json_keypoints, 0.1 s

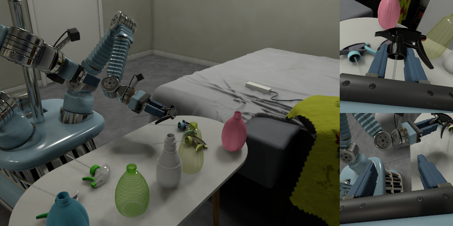R 461 -94 306, -15 83 -53, 97 2 -24, 75. L 573 158 122, 91 28 -30, 31 -95 6, 33. Camera 1084 -585 571, -48 75 -45, 83 56 4
{"right": {"points": [479.1, -193.4, 370.5, 415.1, -94.4, 317.8, 507.7, -92.7, 294.9]}, "left": {"points": [463.8, 124.8, 158.1, 581.4, 133.0, 123.4, 565.1, 183.1, 120.1]}}

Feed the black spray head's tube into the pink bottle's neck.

{"right": {"points": [499.0, -171.3, 361.4, 434.4, -74.4, 306.8, 522.7, -74.9, 279.7]}, "left": {"points": [455.2, 134.0, 151.8, 572.6, 142.0, 126.5, 569.3, 162.1, 125.7]}}
